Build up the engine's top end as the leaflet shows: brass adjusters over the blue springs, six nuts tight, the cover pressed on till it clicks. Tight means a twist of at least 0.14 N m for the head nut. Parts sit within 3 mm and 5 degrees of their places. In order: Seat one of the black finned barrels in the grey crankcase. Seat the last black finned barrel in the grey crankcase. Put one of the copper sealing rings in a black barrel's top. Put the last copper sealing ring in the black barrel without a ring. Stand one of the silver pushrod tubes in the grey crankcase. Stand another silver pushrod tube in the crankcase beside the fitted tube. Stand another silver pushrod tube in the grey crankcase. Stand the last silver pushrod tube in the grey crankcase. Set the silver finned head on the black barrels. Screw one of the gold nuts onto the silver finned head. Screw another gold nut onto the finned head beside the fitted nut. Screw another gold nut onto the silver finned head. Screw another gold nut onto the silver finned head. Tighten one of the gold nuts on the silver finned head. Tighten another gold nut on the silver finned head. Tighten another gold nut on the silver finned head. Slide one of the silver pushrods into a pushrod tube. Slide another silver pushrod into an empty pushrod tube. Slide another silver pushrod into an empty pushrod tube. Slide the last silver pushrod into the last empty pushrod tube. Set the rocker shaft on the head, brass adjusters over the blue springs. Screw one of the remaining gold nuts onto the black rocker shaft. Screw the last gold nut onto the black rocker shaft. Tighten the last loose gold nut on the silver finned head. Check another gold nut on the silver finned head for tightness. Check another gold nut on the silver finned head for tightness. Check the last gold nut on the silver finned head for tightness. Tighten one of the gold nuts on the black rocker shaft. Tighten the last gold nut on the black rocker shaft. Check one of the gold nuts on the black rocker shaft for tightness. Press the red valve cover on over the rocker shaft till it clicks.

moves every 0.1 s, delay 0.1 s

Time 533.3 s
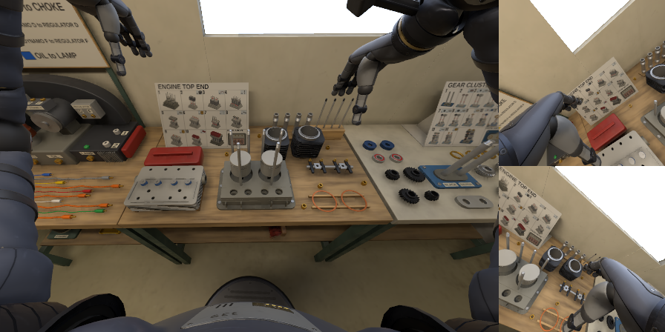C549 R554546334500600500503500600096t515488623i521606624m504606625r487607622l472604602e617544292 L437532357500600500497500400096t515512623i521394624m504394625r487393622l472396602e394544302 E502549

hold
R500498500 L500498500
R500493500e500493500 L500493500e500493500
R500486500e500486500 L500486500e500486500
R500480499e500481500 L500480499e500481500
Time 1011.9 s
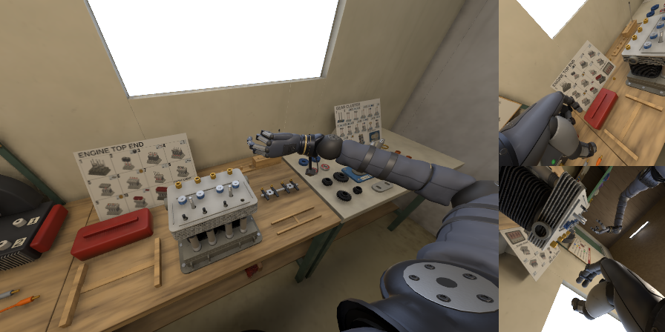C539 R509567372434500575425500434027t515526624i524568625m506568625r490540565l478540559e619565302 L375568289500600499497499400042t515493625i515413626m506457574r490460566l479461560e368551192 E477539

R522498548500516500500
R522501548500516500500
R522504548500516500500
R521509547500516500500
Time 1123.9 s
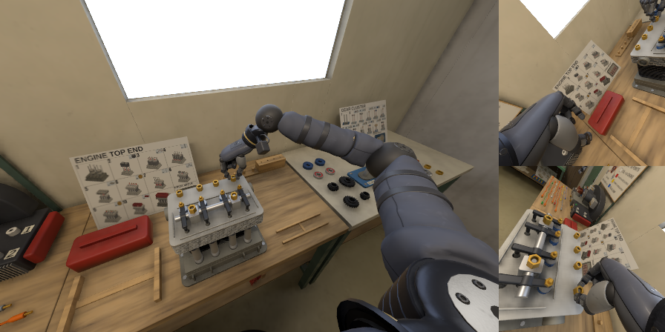C539 R488593352500600500400500506001t514536624i516561625m507544563r490542556l478541551e586561330 L375568289500600500497500400015t514474625i515433626m506456574r490460566l479461560e368549191 E477539

R499499501500509500500
hold
Rt510540476m500501500r500501499
hold
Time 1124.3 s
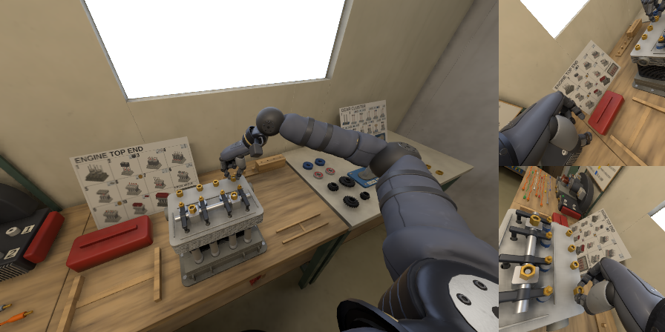C539 R488593352500600500402500520001t512536624i516560625m507544563r490542556l478541551e588560329 L375568289500600500497500400015t514474625i515433626m506456574r490460566l479461560e368549191 E477539

R500499501500501500500
R500499501500508500500
R499499501501515499500
R499499501501518499500
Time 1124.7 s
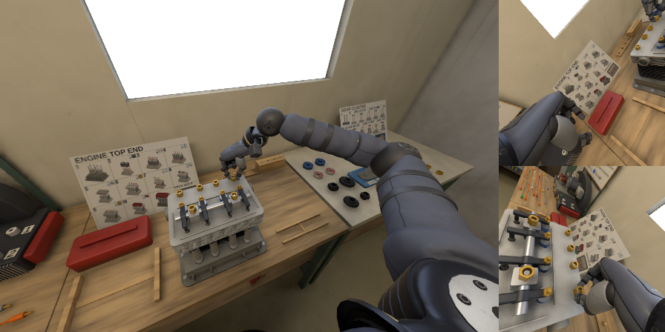C539 R489593352500600499403500525002t513536624i516560625m507545563r490543556l478541551e588560329 L375568289500600500497500400015t514474625i515433626m506456574r490460566l479461560e368549191 E477539

R500499501500517500500
R500499501500511500500e501494500
hold
Rt512540476i509458474
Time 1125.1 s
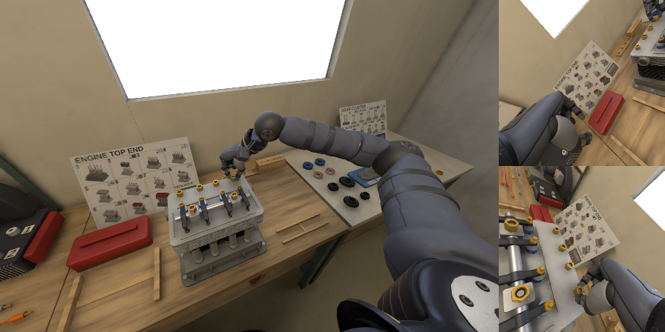C539 R488593352500600500411500545002t511536623i516560625m507545563r490543556l478541551e588558329 L375568289500600500497500400015t514474625i515433626m506456574r490460566l479461560e368549191 E477539

hold
hold
Rt513541476
hold
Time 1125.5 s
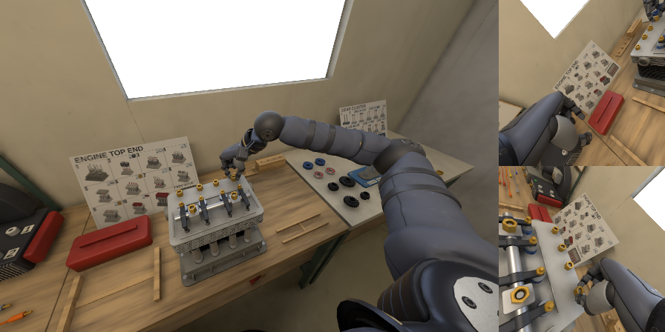C539 R488593352500600500411500546002t512536623i516560625m507545563r490543556l478541551e588558329 L375568289500600500497500400015t514474625i515433626m506456574r490460566l479461560e368549191 E477539

R500498501500502500500
R500499501500508500500
R500499501500513499500
R500499501500516499500
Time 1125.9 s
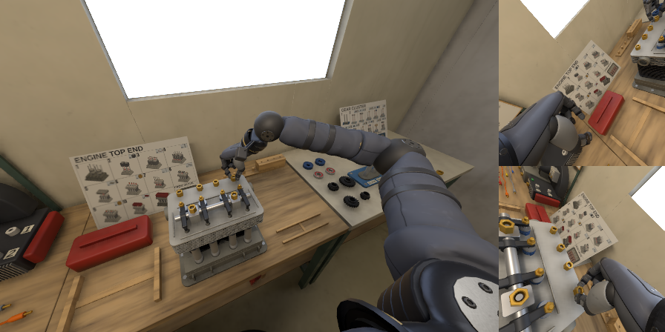C539 R488593352500600500413500550002t512536624i516560625m507545563r490543556l478541551e588558329 L375568289500600500497500400015t514474625i515433626m506456574r490460566l479461560e368549191 E477539

R500499501500516500500
R500499501500510500500t514541476
hold
hold
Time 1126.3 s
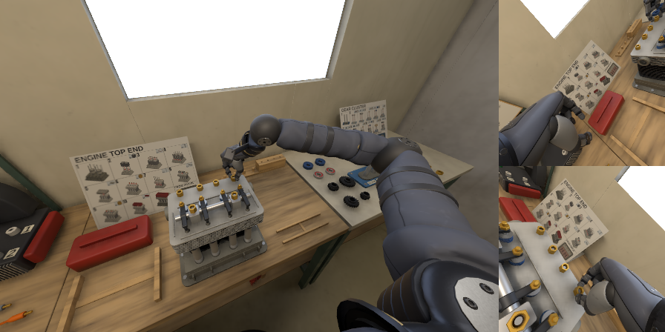C539 R488593352500600499425500566002t511536623i517560625m507545563r490543556l478541551e587557330 L376568289500600500497500400015t514474625i515433626m506456574r490460566l479461560e368549191 E477539

R500499501501508499500
R500499501500516499500
R501499501500519499500t516541475i509459475
R501499501500517500500
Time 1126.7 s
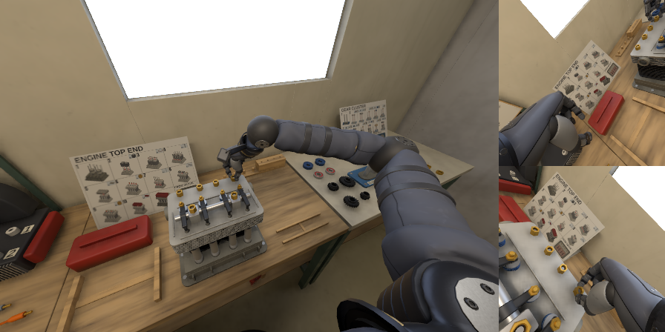C539 R488593352500600499432500574002t511536623i517560625m507545563r490543556l478541551e585557331 L376568289500600500497500400015t514474625i515433626m506456574r490460566l479461560e368549191 E477539

R501498502500511500500
R501498502500505499500t519541475
hold
Rt521542475
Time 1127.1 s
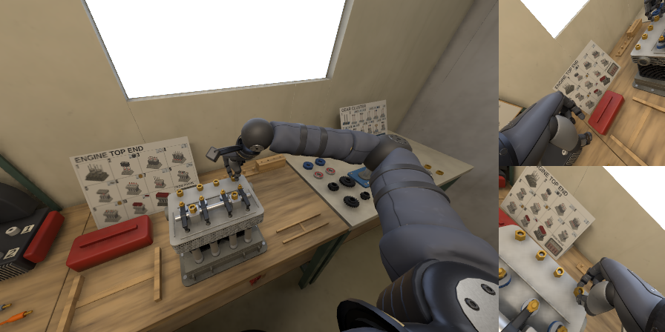C539 R488593352500600499445501583001t509536623i517559625m507545563r490543556l478541551e583556332 L376568289500600500497500400015t514474625i515433626m506456574r490460566l479461560e368549191 E477539

R500500500500500500500
hold
hold
hold
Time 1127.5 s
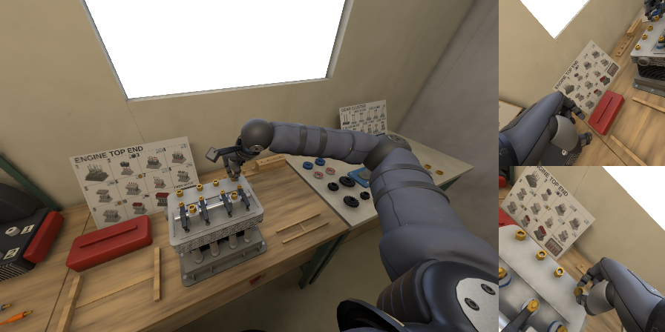C539 R488593352500600499444500583001t509536623i517559625m507545563r490543556l478541551e582557332 L376568289500600500497500400015t514474625i515433626m506456574r490460566l479461560e368549191 E477539

Rt517537479i507464480
Rt509517494i502484494
Rt500499500i500501500
Rt501499500i500502500
R501500500t501498500i499503500
Rt501497500i499503500
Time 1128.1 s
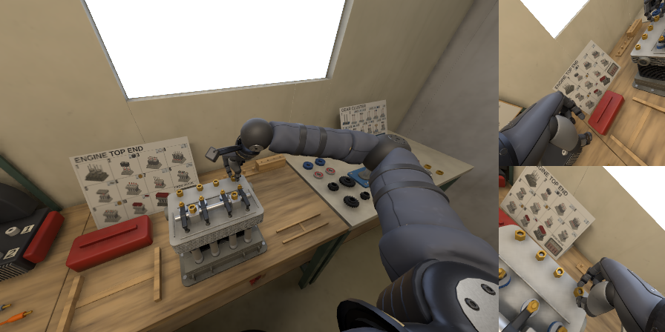C539 R488593352500600499445501583005t508533623i517562625m507545563r490543556l478541551e582557332 L376568289500600500497500400015t514474625i515433626m506456574r490460566l479461560e368549191 E477539

Rt503491500i499508500m500499504r500500503l500499502
Rt505492501i499509500m500498507r500499503l500498505
Rt505496501i499504500m500498507r500498507
Ri499499500m500500506r500500504
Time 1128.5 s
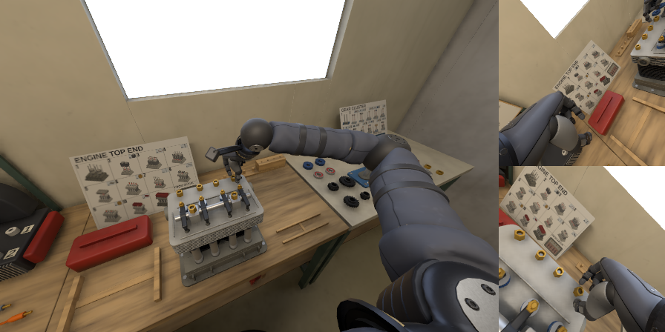C539 R488593352500600499445501583017t512525624i516570625m507543568r490542559l478540555e582557332 L376568289500600500497500400015t514474625i515433626m506456574r490460566l479461560e368549191 E477539

Rm500501504r500500504l501500502
Rt501500500m500500502r500500502
Rt501500500m500500502r500500502l501500502
Rr500500502l500500502
hold
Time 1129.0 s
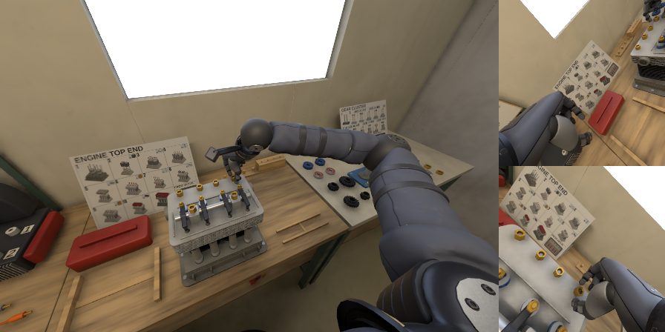C539 R488593352500600499445501583016t515525624i515569625m507543574r490541565l479539559e582556332 L376568289500600500497500400015t514474625i515433626m506456574r490460566l479461560e368549191 E477539

Rr500499501
Rr500499501
R500499500
R500492500500499500500
R500483500500497500500
R499484499500491500500
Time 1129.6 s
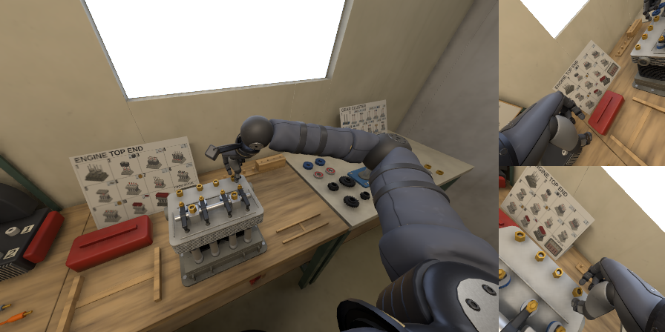C539 R488591352500600499444501583016t515525624i515569625m507543574r490540566l478539559e582556332 L376568289500600500497500400015t514474625i515433626m506456574r490460566l479461560e368549191 E477539

R496491498500484500500
R495496498500481500500
R495499498500481500500
R495500498500481500500
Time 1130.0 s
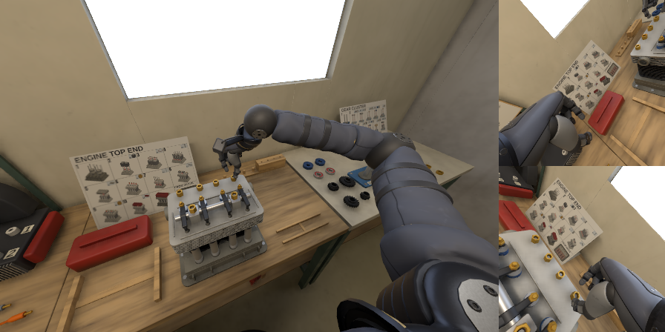C539 R487587351501600499429501570016t515525624i515569625m507543574r490540566l478539559e583555332 L376568289500600500497500400015t514474625i515433626m506456574r490460566l479461560e368549191 E477539

R494500498500480500500
R494500498500480501500
R494500497500481501500
R495500498500481500500e498500501
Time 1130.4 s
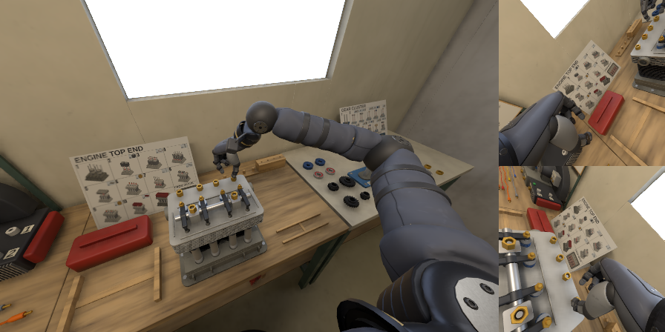C539 R484587350500600500410500543016t515525624i515569625m507543574r490540566l478539559e583557332 L376568289500600500497500400015t514474625i515433626m506456574r490460566l479461560e368549191 E477539

R494499498500481500500
R494499497500481501500
R494500497500480500500
R495500498501480500500
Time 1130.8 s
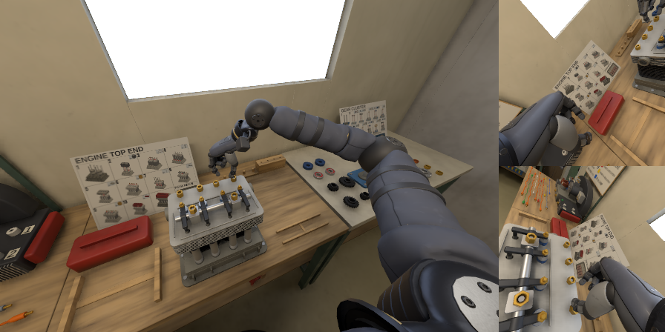C539 R481587349500600500401500516016t515525624i515568625m507543574r490540566l478539559e581558332 L376568289500600500497500400015t514474625i515433626m506456574r490460566l479461560e368550191 E477539

R494500498500481500500
R494500498500481500500
R494500497500480500500
R495500497500481500500
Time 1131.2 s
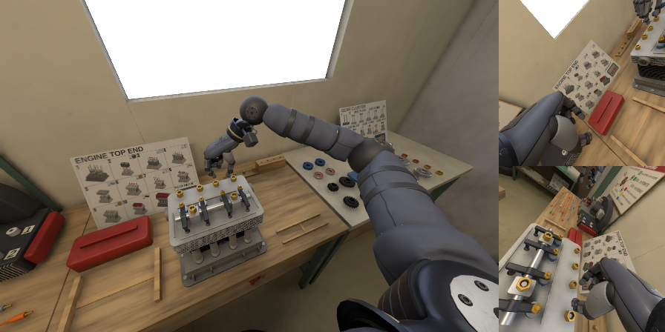C539 R479587348500600500401500486016t515525624i515568625m507543574r490540566l478539559e576560334 L376568289500600500497500400015t514474625i515433626m506456574r490460566l479461560e368550191 E477539

R494500498500481501500
R494503498500481500500
R495505498500481500500
R496510498500485500500
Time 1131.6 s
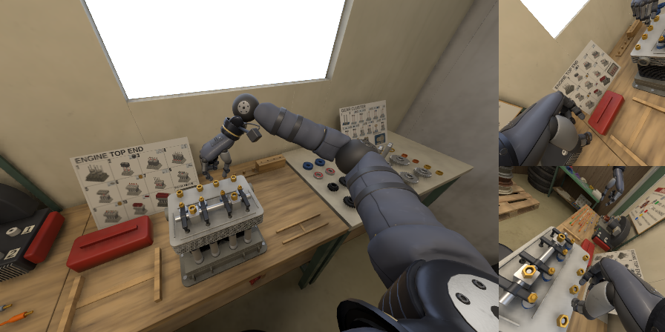C539 R476588347500600500409500459016t515525624i515568625m507543574r490540566l478539559e569562336 L375568289500600500497500400015t514474625i515433626m506456574r490460566l479461560e368550191 E477539

R497516498500491500500e494505501
R499513499500496500500
R500505500500498500500
hold
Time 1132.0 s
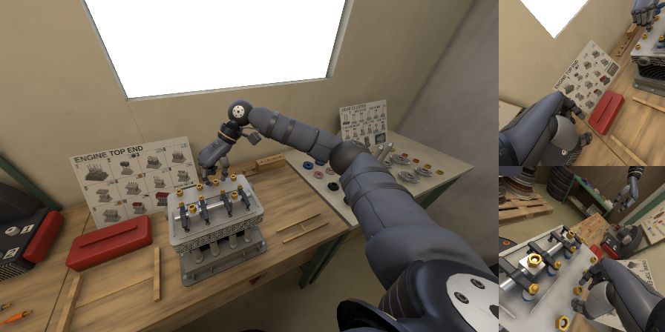C539 R475592347499600500415500448016t515525624i515568625m507543574r490540566l478539559e566563336 L375567289500600500497500400015t514474625i515433626m506456574r490460566l479461560e368549191 E477539

hold
hold
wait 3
R500500500500505500500i500499500
R499500500500508500500t500504500i500495500
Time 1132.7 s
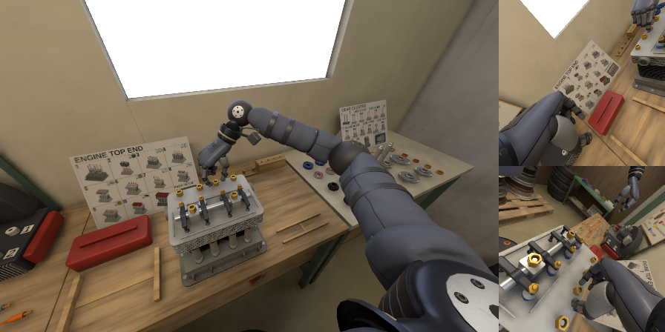C539 R475592347500600500415500448016t515525624i515568625m507543574r490540566l478539559e566563336 L376568289500600500497500400015t514474625i515433626m506456574r490460566l479461560e368549191 E477539

R500500500500506500500t500505500i500495500
R500500500t500505500i500494500
Rt500504500i501494500
Rt500504500i500499500
